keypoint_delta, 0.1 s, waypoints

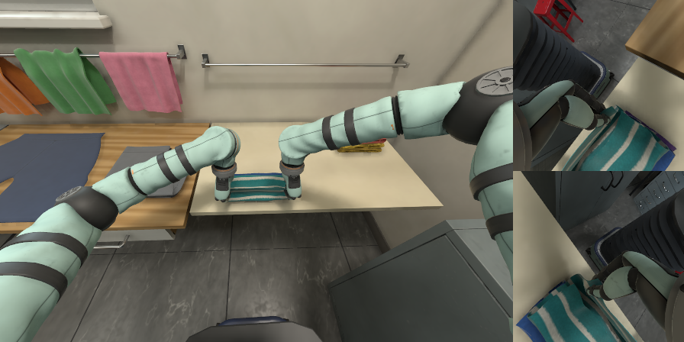R 110 463 327, -9 89 46, 17 46 -87, 0, tips 12 30 105, 17 40 105, 6 39 106. L -93 462 317, 5 88 47, 9 -47 88, 0, tips 12 -30 105, 18 -40 105, 5 -39 106. Base. Head -3 34. Camera 1271, 1 75 67, 100 -1 0

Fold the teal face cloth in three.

R500500500t502524490i499486493m499493496 L500500500500498504500502497t502477490i497514493m500507496 B509500500 E500499
